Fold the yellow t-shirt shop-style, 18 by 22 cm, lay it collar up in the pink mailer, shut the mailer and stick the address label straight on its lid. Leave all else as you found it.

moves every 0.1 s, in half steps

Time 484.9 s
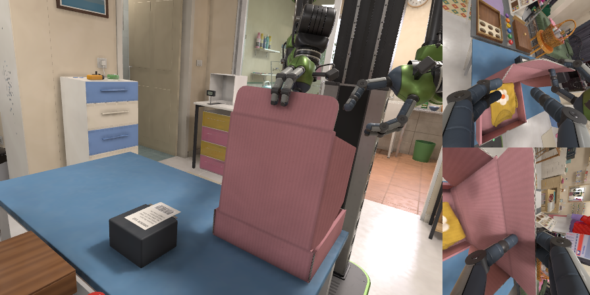C516 R534516404453557433467418453002t500494643i512514645m488513645e567491515 L573517392422562491448443563046t500532645i512469646m488469646e655496467

R506510511472500519500
R507512512469500522500
R507514512466500524500
R507516512464500526500
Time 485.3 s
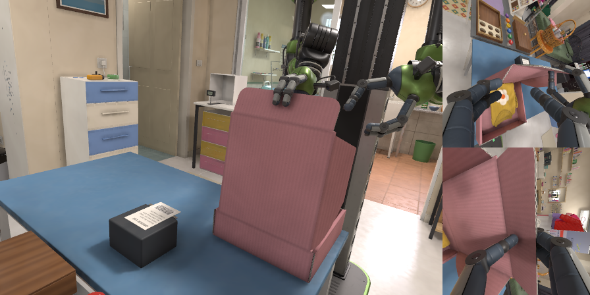C516 R535518405447538425478408469003t500494643i512515645m488514646e570495525 L573517392422562491448443564046t500532645i512469646m488469646e655496467

R507518512466500524500
R506520511470500521500
R505522509475500517500
R505522509478500514500t500505498i500491497m500489496
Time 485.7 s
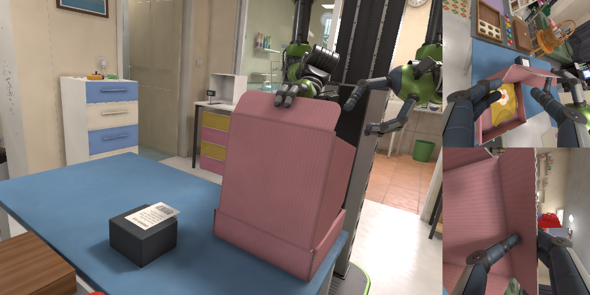C516 R536520407443518420489402485002t500496643i512515645m488514646e572497534 L573517392422562491448443564046t500532645i512469646m488469646e655496467

R505524509481500515500
R505526509483500514500
R503526508486500511500
R502528506487500510500t500501500m500487495
